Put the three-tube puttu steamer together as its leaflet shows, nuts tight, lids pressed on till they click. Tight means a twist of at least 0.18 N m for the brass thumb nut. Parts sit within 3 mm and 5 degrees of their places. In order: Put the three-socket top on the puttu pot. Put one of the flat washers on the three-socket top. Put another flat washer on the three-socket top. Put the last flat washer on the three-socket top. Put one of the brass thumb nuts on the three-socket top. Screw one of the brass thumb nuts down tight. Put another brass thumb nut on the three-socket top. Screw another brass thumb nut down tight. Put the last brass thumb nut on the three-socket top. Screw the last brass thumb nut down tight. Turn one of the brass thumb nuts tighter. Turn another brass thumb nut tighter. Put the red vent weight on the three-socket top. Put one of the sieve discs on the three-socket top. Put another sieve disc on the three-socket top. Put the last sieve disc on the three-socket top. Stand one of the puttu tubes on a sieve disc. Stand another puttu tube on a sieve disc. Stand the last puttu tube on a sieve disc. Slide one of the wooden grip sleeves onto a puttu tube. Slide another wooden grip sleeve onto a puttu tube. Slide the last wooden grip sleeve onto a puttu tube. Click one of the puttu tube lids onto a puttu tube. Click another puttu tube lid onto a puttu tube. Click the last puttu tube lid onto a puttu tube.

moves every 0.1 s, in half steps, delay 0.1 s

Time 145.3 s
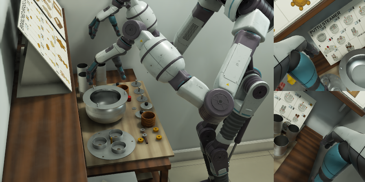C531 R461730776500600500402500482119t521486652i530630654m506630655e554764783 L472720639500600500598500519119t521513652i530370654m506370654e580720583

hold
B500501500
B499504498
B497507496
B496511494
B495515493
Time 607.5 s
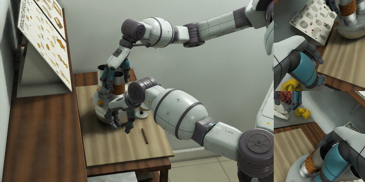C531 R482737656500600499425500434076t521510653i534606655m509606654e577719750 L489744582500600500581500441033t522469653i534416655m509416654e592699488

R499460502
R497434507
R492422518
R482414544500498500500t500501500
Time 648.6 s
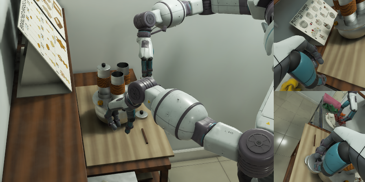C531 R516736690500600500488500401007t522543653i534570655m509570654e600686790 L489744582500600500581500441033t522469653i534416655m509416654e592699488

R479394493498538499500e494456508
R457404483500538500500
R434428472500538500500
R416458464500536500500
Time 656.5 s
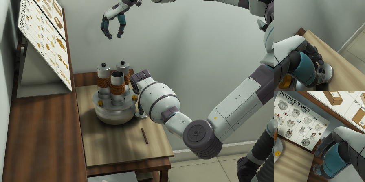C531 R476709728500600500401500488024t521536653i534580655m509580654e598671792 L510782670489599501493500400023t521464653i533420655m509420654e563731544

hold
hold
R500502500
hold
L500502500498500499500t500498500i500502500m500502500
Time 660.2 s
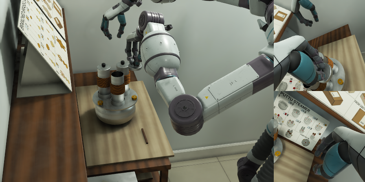C531 R476709728500600500401500488024t521536653i534580655m509580654e598671792 L498711663493600493563499423006t522459653i534433654m509431655e545703545

L424500470499456502500
L438514476499468502500e495492506
L461522484499482502500
L482524492
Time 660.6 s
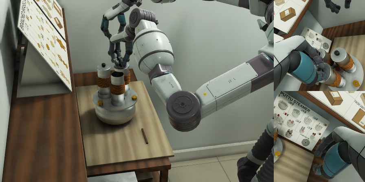C531 R476709728500600500401500488024t521536653i534580655m509580654e598671792 L484711657495600492582499443006t522459653i534433654m509431655e544701546

L496516498
L500508500t500492498i499503499m499506498
hold
hold
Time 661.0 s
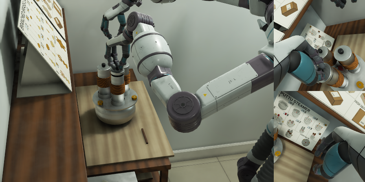C531 R476709728500600500401500488024t521536653i534580655m509580654e598671792 L482714656495599492583500444007t522459653i533433654m509431655e544702546

hold
L501508498500500504500
L503516499502500510500
L503520499
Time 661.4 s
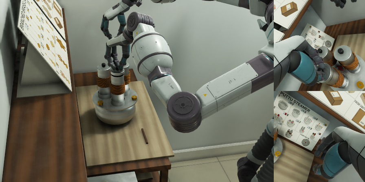C531 R476709728500600500401500488024t521536653i534580655m509580654e598671792 L482715656493599492583501444007t522459653i533433654m509432655e545704545

L501518498502500505500
L498516499
L500520500
L500518500
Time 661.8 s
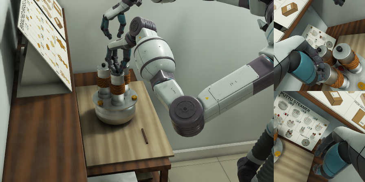C531 R476709728500600500401500488024t521536653i534580655m509580654e598671792 L482719656489599493583505444007t521459653i533433654m509432655e547706544

L500522500
L500526500t500490497m500506496
L500528500t500489497i500504499
L498528499t501488497i499505498m500506497
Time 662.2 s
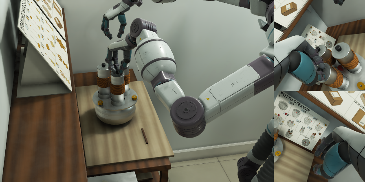C531 R476709728500600500401500488024t521536653i534580655m509580654e598671792 L483719656489599493583505444006t521459653i533432654m509431655e547706544

hold
L496520500
L497510501
L498500499
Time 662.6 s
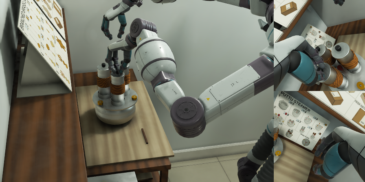C531 R476709728500600500401500488024t521536653i534580655m509580654e598671792 L483719656490599493583505445006t521458653i534432654m509430655e547706544

L498490499
L498484499
L500480500m499507497
L502486501t501490497
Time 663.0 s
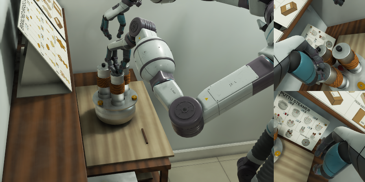C531 R475709728500600500401500488024t521536653i534580655m509580654e598671792 L482717656490599493583505444006t521458653i534432654m509430655e546705544

Lt501492498i499504499m499506498
L500498500
Lt500491497
Lt500489497i499505498m500506497
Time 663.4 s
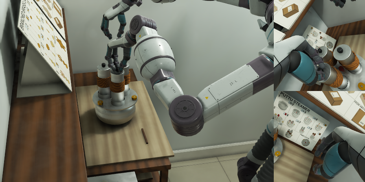C531 R476709728500600500401500488024t521536653i534580655m509580654e598671792 L483716656489599493583505444007t522459653i534432655m509431655e546705544

Lt500488497i499506498
hold
Li499505498
Lt500488496m499507497
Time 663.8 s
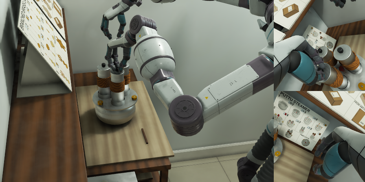C531 R476709728500600500401500488024t521536653i534580655m509580654e598671792 L483716656489599493583505444006t521458653i534433655m509431655e546705544

L500502500
hold
hold
hold
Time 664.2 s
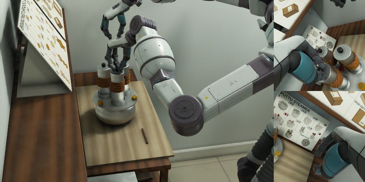C531 R476709728500600500401500488024t521536653i534580655m509580654e598671792 L482716656489599493583505444006t521458653i534433654m508431655e546705544

L500508500
L500514500
L500520500
L500520500
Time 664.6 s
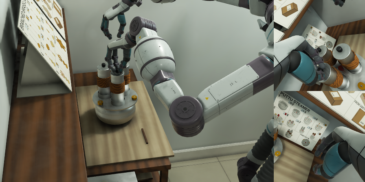C531 R476709728500600500401500488024t521536653i534580655m509580654e598671792 L482718656489599493583505444006t521458653i534433654m508431655e547706544

L500522500
L500526500
L500532500
L497536501
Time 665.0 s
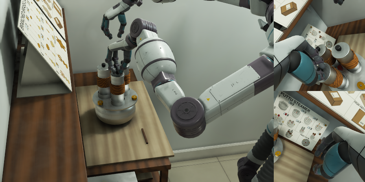C531 R476709728500600500401500488024t521536653i534580655m509580654e598671792 L483719656489599493583505445005t521457653i534433654m508430655e548707544

L497538501
hold
L496524498e503504493
L496510500e499498493
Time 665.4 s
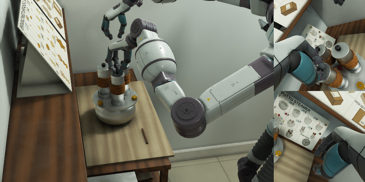C531 R476709728500600500401500488024t521536653i534580655m509580654e598671792 L483719656490599493583505445005t521458652i534433654m508430655e547707544

L496500500
L498490499
R498494499500502500500 L500484500
L502480501
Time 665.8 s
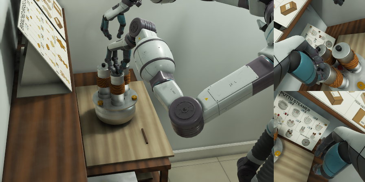C531 R475709728500600500401500489024t521536653i534580655m509580654e598671792 L482718656490599493583505444005t521458653i534433654m508431655e546706544

L502486501
hold
hold
hold
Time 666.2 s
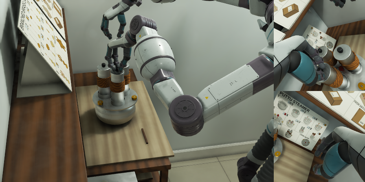C531 R476709728500600500401500489024t521536653i534580655m509580654e598671792 L483716656489599493583505444005t521458653i534433654m508431655e546705544

hold
hold
L502506501
L500514500
L500520500
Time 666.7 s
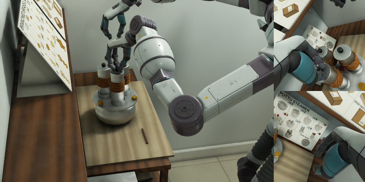C531 R476709728500600500401500489024t521536653i534580655m509580654e598671792 L483716656489599493583505444005t521458653i534433654m508431655e546705544

L500522500
L500526500
L500532500
L500540500
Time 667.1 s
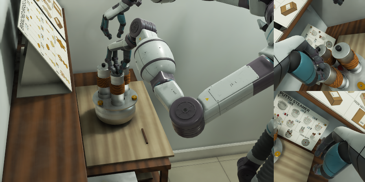C531 R476708728500600500401500489024t521536653i534580655m509580654e598671792 L483719656489599493583505444005t521458653i534433654m508431655e547706544

L498546499
L496548500
L496546500
L496530500
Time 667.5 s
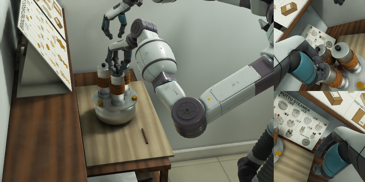C531 R477709728500600500401500489024t521536653i534580655m509580654e598671792 L483719656489599493583506445005t520457652i534433654m508430655e547707544

L496512498
L496500500
L498490499
L500484500
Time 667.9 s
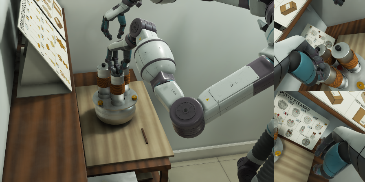C531 R475710728500600500401500489024t521536653i534580655m509580654e598671792 L482719656490599493583504444005t521458653i534434654m508430655e547707544

L501480498
hold
R502504501 L500496500
hold
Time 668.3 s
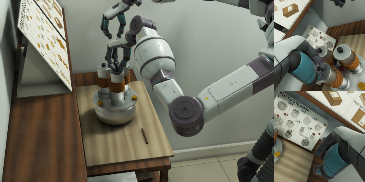C531 R476708728500600500401500489024t521536653i534580655m509580654e598671792 L483716656489599493583505444005t521458653i534433654m508430655e546705544

hold
hold
hold
L503508499e502498496
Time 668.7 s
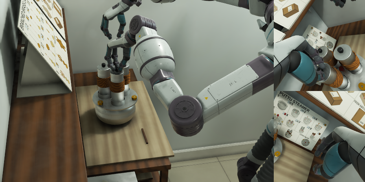C531 R476709728500600500401500489024t521536653i534580655m509580654e598671792 L482716656489599493583505444005t521458653i534433654m508430655e546705544

L503516499e502500495
L502518501
L502516501
L502510501
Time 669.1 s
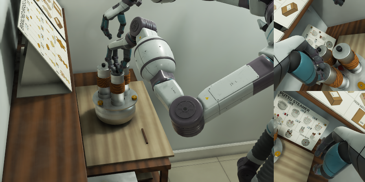C531 R476709728500600500401500489024t521536653i534580655m509580654e598671792 L483718656489599493583505444005t521458653i534433654m508430655e547706544

hold
hold
hold
hold
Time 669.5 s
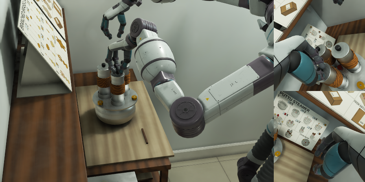C531 R476709728500600500401500489024t521536653i534580655m509580654e598671792 L483719656489599493583505444005t521458653i534433654m508430655e547706543

Lt500494498i499502499m500504498
Lt501500500i500501500m500501500
Lt500501500i500499500m500499500
hold
Lt500501500i500498500m500499500
L500502500t500502500m500499500
L501488498t500506500i500494500m500495500
L507474494t500511500i501486500m500488499
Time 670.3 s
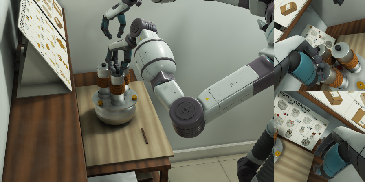C531 R476709728500600500401500489024t521536653i534580655m509580654e598671792 L483718656489599493583505444012t521461653i534430654m508427655e547706543

L524464482t500512501i500484500m500486499
L544470467t500511500i499486500m501488499
L558480454t500510500i499490500m501490500
L566490447t501508500i500492500m500493500
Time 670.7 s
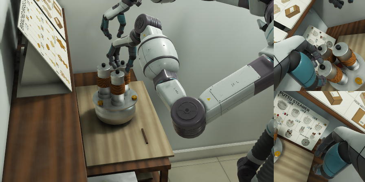C531 R476709728500600500401500489024t521536653i534580655m509580654e598671792 L490712651489599493583505444043t521475653i534412654m509411654e549704538

L563498449t501504500m500496500
L554500459t500500501
L540500470t500498500e519494463
L527500479
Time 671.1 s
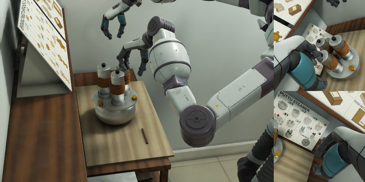C531 R476709728500600500401500489024t521536653i534580655m509580654e598671792 L502712642489599493583506444051t521478653i534407654m509407654e554705528

L514500489t500499500
hold
hold
hold
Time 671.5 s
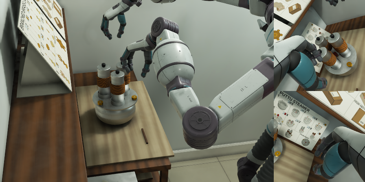C531 R476709728500600500401500489024t521536653i534580655m509580654e598671792 L503712640489599493583505444050t522477653i534407654m509407654e555704526

hold
hold
L511486485t500502500i500498500m500498500
L522470471t500506500i500495500m500494500
L533456458t500509500i500492500m500491500
